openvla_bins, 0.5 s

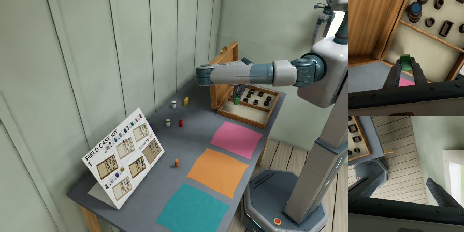R 1028 -554 1792, 0 80 60, 81 -35 47, 128. L 412 -119 1663, -2 68 73, 100 -2 4, 29. Base. Camera 1045, 0 -80 -61

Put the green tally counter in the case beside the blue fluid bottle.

128 128 128 128 128 128 255 190 84 185 129 168 159 48 128 128 128
